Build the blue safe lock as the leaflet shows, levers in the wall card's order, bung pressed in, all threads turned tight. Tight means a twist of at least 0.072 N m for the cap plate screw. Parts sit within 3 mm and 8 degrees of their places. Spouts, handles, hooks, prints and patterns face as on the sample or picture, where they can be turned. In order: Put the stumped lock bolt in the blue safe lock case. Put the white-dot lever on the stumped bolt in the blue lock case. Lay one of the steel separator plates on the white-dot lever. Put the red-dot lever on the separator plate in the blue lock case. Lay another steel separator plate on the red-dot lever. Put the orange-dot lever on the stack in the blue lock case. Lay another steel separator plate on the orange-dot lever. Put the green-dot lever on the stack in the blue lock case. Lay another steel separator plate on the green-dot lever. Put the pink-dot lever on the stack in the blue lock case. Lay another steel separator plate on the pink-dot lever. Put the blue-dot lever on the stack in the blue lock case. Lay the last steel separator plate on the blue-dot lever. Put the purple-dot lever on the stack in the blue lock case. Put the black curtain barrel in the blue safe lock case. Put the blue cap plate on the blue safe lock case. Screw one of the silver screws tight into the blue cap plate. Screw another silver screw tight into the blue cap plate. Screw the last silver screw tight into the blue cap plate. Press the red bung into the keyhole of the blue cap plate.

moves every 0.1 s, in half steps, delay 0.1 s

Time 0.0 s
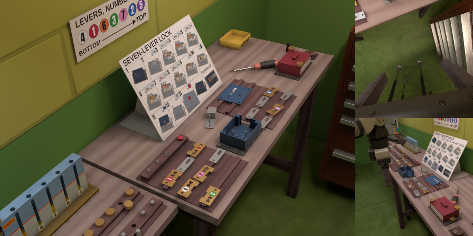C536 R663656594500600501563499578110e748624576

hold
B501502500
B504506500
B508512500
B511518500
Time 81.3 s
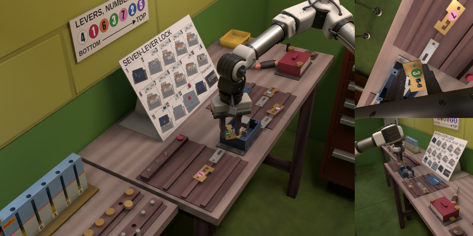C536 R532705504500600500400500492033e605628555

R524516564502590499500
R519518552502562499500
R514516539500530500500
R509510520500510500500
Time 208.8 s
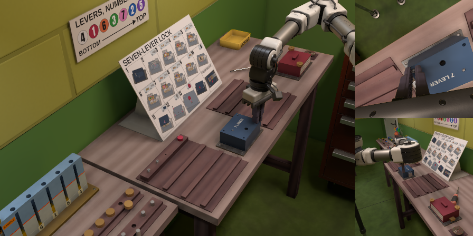C536 R557712528499600499418499443008e618645595

R500500500501576497500
R500500500502572499500
R501500502500550500500
R501500502500522500500
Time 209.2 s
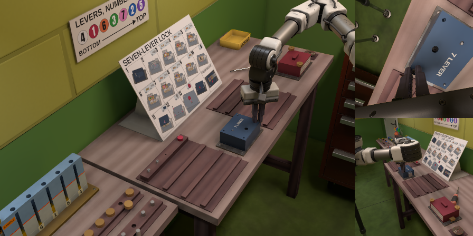C536 R557712528500600500400500494008e618643595

hold
hold
R500500500500500500512
hold
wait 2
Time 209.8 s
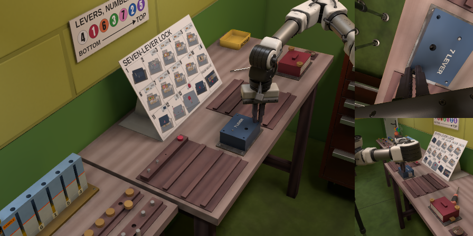C536 R557712528500600499400500497013e618643595

hold
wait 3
R500494500
R497486499500498500500
R483470492500490500500
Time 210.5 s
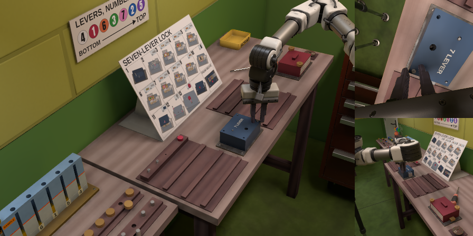C536 R557712528500600499400500497020e618643595

R462456483500476500500
R431464470500446500500e422498478
R409480458500416500500e395512467
R398494453500398500500e391518461
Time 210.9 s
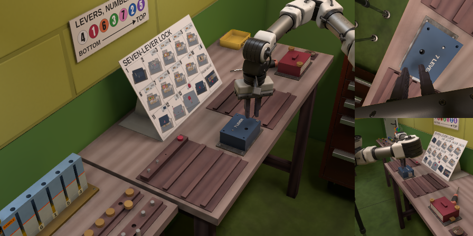C536 R549705525500600500403500477020e610641592

R398498453498394501500
R398500453498392501500
R395502453499392503500
R395502453499392503500
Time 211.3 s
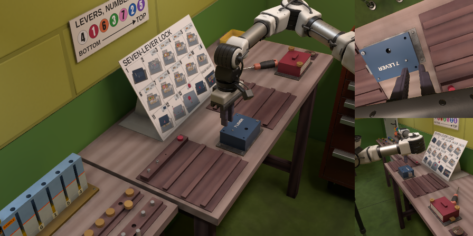C536 R528703515501600500445500417020e588644583

R395502453499392503500
R396502455499392503500
R395504456498392501500
R395504456498390501500
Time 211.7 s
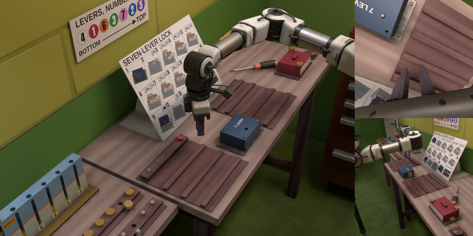C536 R506704504501600500520500402020e570647568

R396508455499392503500
R400522457498402504500
R410536460499416503500
R433540473499446503500
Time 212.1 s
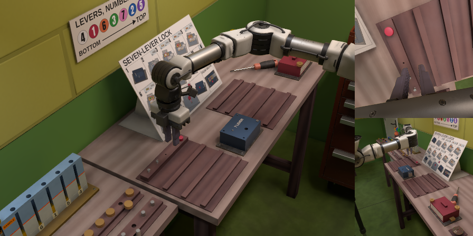C536 R483706493501600500586499449020e554651545

R457534483499474503500
R479520495
hold
hold
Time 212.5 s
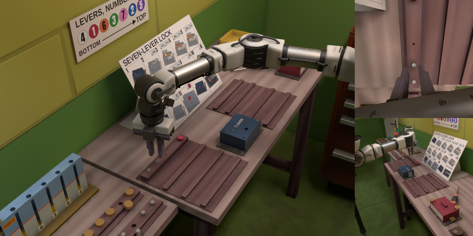C536 R475712489500600500594500466020e551654538

hold
R501510502
R503522501
R503528501
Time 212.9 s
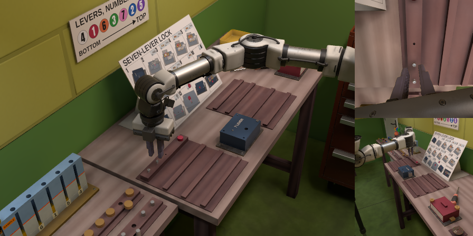C536 R475713490500600500594500466020e552655539

R502524499
R500518500
R500512500
R500506500
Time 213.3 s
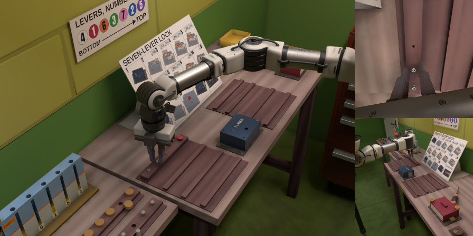C536 R475718490500600500594500465020e552656539

hold
hold
R500500500500500500480
hold
hold
